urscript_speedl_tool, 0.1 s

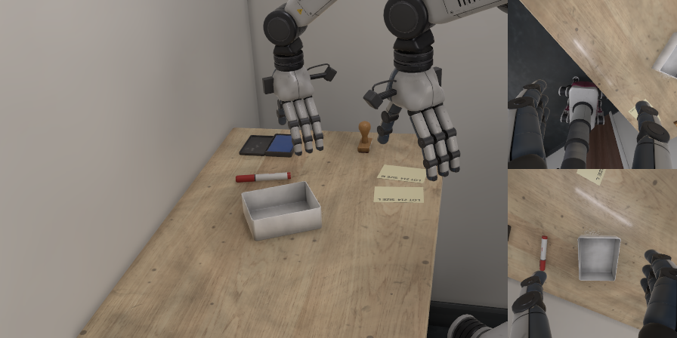R 29 593 1290, 1 100 0, 30 0 -95, 126, tips 0 -78 142, 23 80 142, 0 80 142, -23 80 142. L 213 511 1001, 0 100 0, -48 0 88, 126, tips 0 76 145, 23 -74 147, 0 -74 147, -23 -74 147. Camera 1651, -4 46 89, 100 10 0

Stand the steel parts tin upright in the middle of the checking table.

speedl(in_tool([-0.120, 0.041, 0.186, 0.03, 0.02, 0.17]), a=5) # right
rq_move(0) # right
set_thumb([0.000, -0.057, -0.028]) # right
set_index([0.000, 0.032, -0.013]) # right
set_middle([0.000, 0.032, -0.013]) # right
set_ring([0.000, 0.032, -0.013]) # right
speedl(in_tool([0.000, 0.000, 0.000, 0.00, 0.00, 0.00]), a=5) # left
rq_move(0) # left
set_thumb([0.000, 0.000, 0.000]) # left
set_index([0.000, 0.000, 0.000]) # left
set_middle([0.000, 0.000, 0.000]) # left
set_ring([0.000, 0.000, 0.000]) # left
